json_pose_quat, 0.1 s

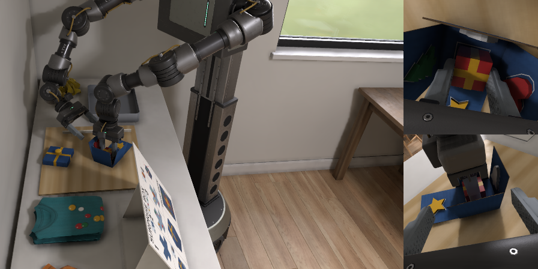R 523 -119 112, -25 85 -47, 96 28 0, 97. L 498 -33 47, 0 0 -100, 36 -93 0, 39. Base. Camera 1304 975 1040, -68 -48 -56, -65 75 14
{"right": {"position": [0.523, -0.119, 0.112], "rotation": [0.410, -0.515, -0.687, -0.308], "gripper": 0.097}, "left": {"position": [0.498, -0.033, 0.047], "rotation": [0.002, -0.983, -0.184, 0.001], "gripper": 0.039}, "base": [0.000, 0.000, 0.000]}

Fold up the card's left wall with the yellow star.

{"right": {"position": [0.508, -0.127, 0.106], "rotation": [0.381, -0.574, -0.642, -0.338]}, "left": {"gripper": 0.033}}
